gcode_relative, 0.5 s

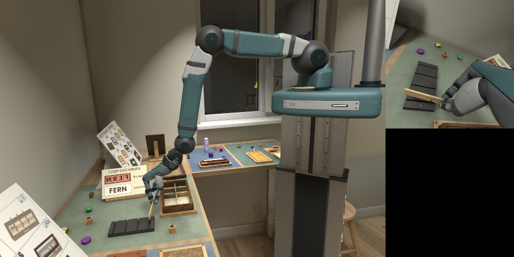R 435 -428 76, 24 8 -97, 34 -94 1, 0, tips 14 36 124, 17 49 125, 6 44 64. Base. Camera 959 165 503, -78 -59 -21, -59 81 -5

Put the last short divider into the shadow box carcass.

G91 G1 X-114.0 Y10.7 Z15.5 A-0.3 B-1.4 C-11.0 S0.4
M100 (thumb) 0.0 3.6 -1.6
M100 (index) 0.9 -4.4 -1.6
M100 (middle) 0.0 0.2 -0.7
